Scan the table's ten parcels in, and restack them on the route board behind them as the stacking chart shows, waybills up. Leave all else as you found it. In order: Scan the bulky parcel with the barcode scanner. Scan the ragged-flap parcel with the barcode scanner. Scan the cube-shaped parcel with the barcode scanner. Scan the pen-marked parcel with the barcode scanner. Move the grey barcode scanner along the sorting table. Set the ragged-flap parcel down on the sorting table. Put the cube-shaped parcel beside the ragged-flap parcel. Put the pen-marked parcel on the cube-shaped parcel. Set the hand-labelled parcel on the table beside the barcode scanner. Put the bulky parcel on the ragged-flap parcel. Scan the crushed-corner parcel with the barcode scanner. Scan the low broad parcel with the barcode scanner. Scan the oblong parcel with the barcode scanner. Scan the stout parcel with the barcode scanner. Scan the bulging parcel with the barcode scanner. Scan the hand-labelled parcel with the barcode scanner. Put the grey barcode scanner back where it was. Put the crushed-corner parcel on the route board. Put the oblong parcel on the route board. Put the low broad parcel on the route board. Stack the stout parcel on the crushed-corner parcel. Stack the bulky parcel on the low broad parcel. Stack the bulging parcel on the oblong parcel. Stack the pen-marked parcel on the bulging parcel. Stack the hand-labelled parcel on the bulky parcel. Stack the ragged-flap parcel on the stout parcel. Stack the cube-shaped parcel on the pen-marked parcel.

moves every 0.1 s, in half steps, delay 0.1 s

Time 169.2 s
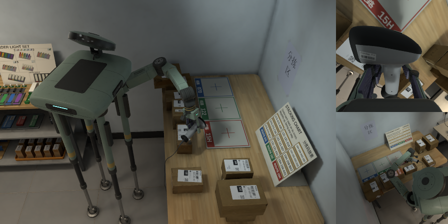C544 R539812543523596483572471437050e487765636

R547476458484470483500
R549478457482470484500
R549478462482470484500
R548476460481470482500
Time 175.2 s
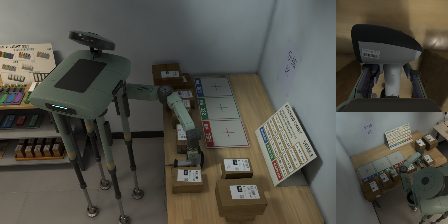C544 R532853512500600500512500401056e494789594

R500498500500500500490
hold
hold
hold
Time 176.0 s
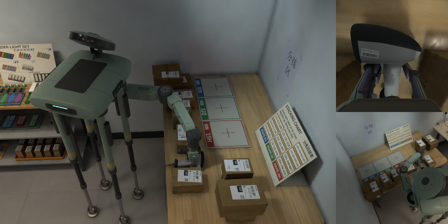C544 R532853512500600500512500401051e494789594

hold
hold
hold
R500476500
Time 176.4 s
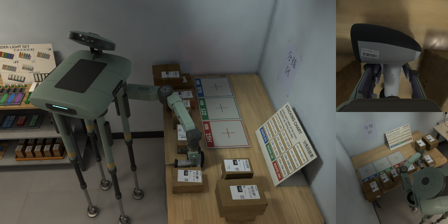C544 R532853512500600500512500401051e494789594

R500452500
R500434500
R501428502
R500412500
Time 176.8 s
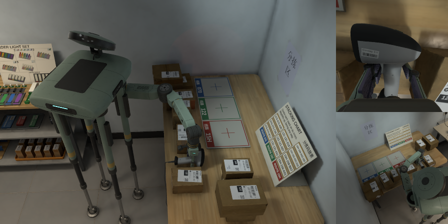C544 R532845512500600500512500401051e494785594

R500404500
R500400500
R500406500
R499426498
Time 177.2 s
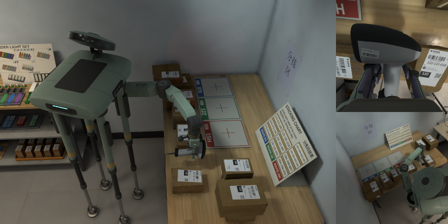C544 R532825513500600500512500401051e492775593

R500448500
R500472500
hold
hold
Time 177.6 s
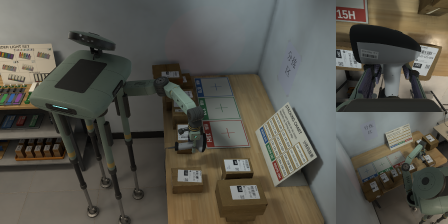C544 R532813512500600500512500401051e490769590

hold
hold
hold
B500500496
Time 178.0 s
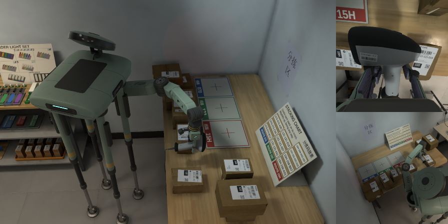C544 R532813512500600500512500401051e490769590

B501499488
B501498477
B502497467
B502497459
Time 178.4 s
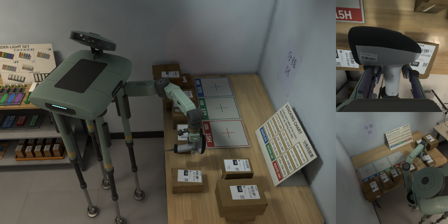C544 R531813508500600500508500400051e491769587

B503496451
B503495444
B503494437
B503494433
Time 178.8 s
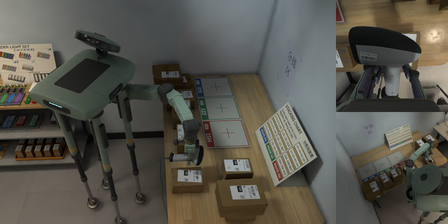C544 R524813488500600500494500400051e497769572

B504494428
B504494423
B504494423
B504494421
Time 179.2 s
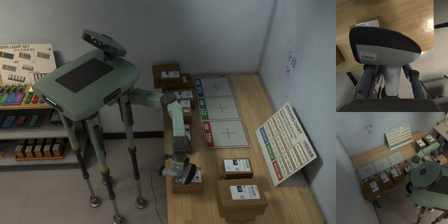C544 R509813461500600500472500404051e500769549

B504494423
B504493425
B504493427
B504494432
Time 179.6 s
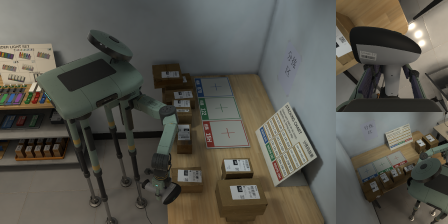C544 R487813436500600500451500413051e499769524

B503495437
B503496443
B503496451
B502497460
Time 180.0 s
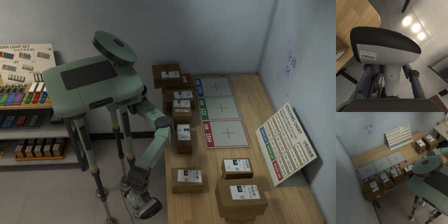C544 R464813420500600500435500424051e493769504

B501497469
B501498479
B501499488
hold
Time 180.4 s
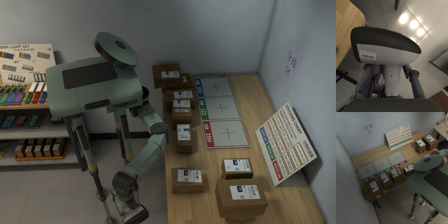C544 R452813414500600500428500431051e488769495

hold
hold
hold
R518496506495492504500
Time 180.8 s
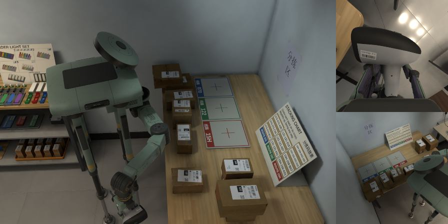C544 R451813414500600500427500431051e488769494

R538492512488484507500
R559486516483478512500
R570484520480474515500
R573484523480472515500
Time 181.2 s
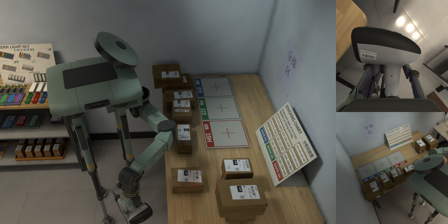C544 R459812416496600492435491424051e500769500

R575486522480470515500
R575486522480470515500
R575484522480470515500
R575484522478470516500
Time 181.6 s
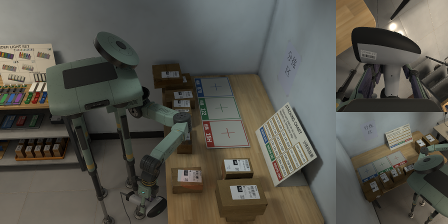C544 R474809420488596475455472415051e519769516

R574484521478472516500
R575484522480472515500
R577486522480470513500
R574484521480470513500
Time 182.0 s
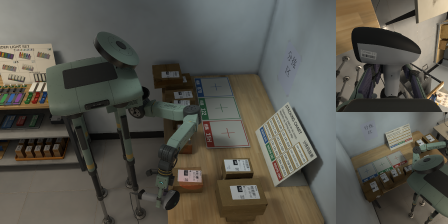C544 R491805425485589457478455414051e532772533

R572486521480472515500
R575486522480472515500
R572486521480472513500
R557488517483476512500
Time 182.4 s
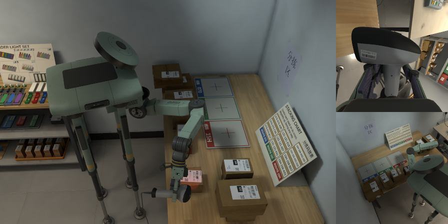C544 R507802429488580441503441420051e540777549

R542490512488482507500
R522494506493492503500
hold
hold
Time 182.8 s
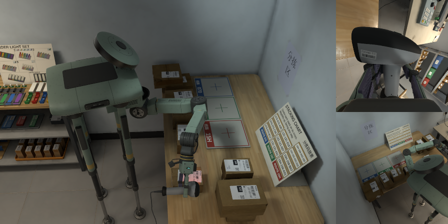C544 R517800432491573432516434427051e543780559

hold
R519494505
R541488509
R552486510
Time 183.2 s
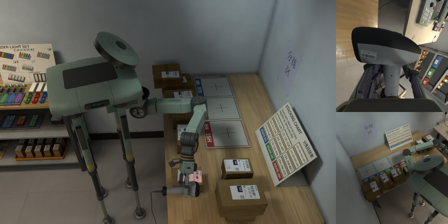C544 R518800432492573432516433427051e543780559

R554486509
R550486509
R543488510500498500500
R527492506
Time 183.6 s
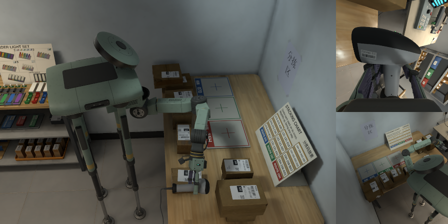C544 R529797434491573432516434427051e543781562

hold
hold
hold
hold
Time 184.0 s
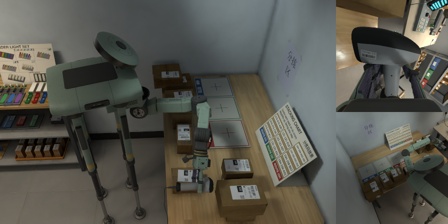C544 R533796435492573432517434427051e543781562

hold
R495508524506502499500
R491518550514504498500
R486526574522506495500e502494536
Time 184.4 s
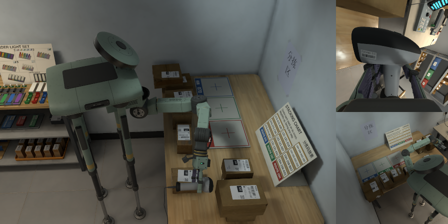C544 R532797437491574433516435426051e543781563

R483532588526506495500
R481534593528506495500
R480536600531506496500
R479534598531506496500
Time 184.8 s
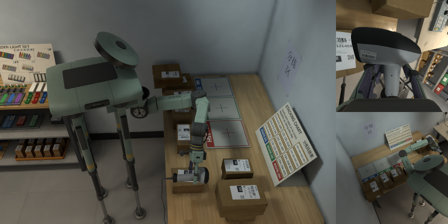C544 R529803455493585447511448415051e544779573

R480536600531508496500
R481534597531508496500
R481534597530508494500
R479534598530506494500
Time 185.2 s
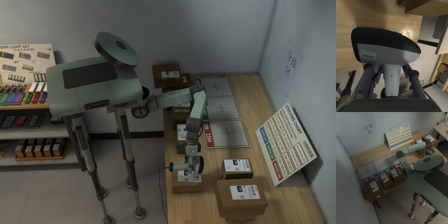C544 R525811476494594467505467406051e543775583

R480534600531506496500
R483534597529506496500
R484532590528506495500
R485526576524506496500
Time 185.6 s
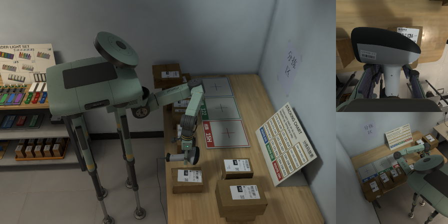C544 R521819497498599487499487401051e540772593

R489518555519504498500
R495508528
hold
hold
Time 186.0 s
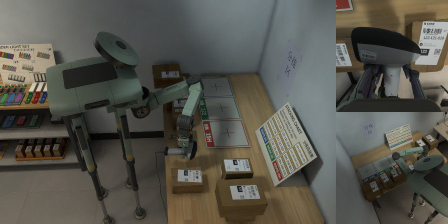C544 R519823509500600500497500400051e539771597

hold
R527504502
R557510506
R586514507
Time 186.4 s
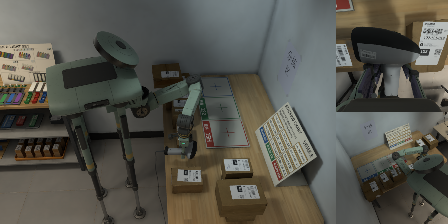C544 R521823509500600500496500400051e539771598

R601516507
R606518509
R611518511
R609516510
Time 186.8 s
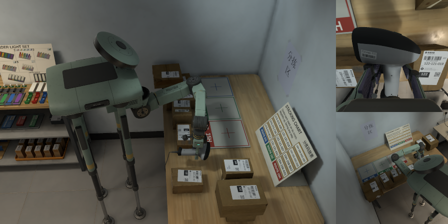C544 R541827511498600500497500400051e539776601

R611516509
R612516508501502497500
R608518508
R608518508
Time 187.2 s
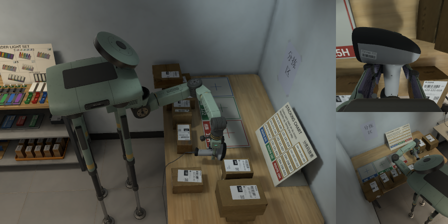C544 R565831513498600501496500400051e540780599

R612518508
R612516508
R610516507
R608516508
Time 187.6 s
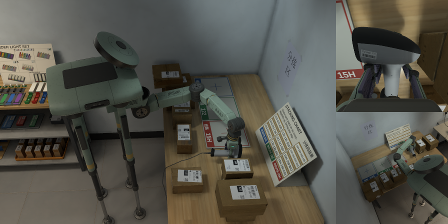C544 R589835515498600501496501400051e543783591

R611520509
R599536508
R578550504
R544558501
